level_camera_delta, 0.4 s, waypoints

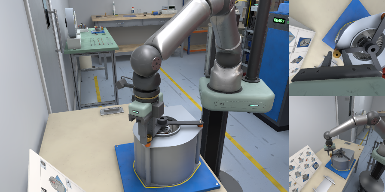R 1 387 561, 0 100 0, 50 0 86, 33. Base. Camera 586, -1 42 91, 100 2 0

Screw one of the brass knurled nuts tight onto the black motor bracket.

R500500500500496500467 B500500500
